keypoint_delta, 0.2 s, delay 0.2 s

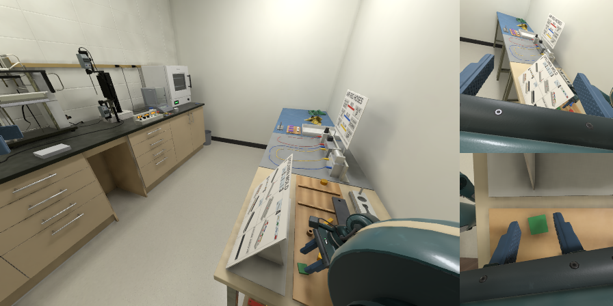R 246 535 262, -45 89 7, 17 1 99, 46. L -300 81 184, 67 7 74, 74 -13 -66, 110. Base. Camera 598, 0 49 87, 100 0 0

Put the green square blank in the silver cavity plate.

R499507500500499500501500500 L500500500 B500500500
